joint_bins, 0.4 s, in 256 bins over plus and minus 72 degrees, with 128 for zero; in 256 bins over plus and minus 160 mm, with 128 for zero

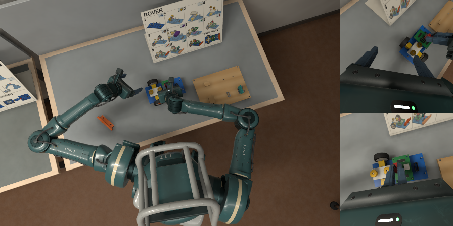R joints 86 -1 -97 96 -132 67 71, 449 170 918, 52 38 -77, 59 -81 0, 9. L joints 101 98 -100 133 -99 54 14, 403 330 973, 56 -25 -79, -41 -91 0, 97. Torso joints 363. Base. Camera 143 56 2008, 16 5 -99, 30 -95 0

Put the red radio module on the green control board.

127 128 127 127 127 127 128 0 128 128 128 128 128 128 128 225 128 128 128 128
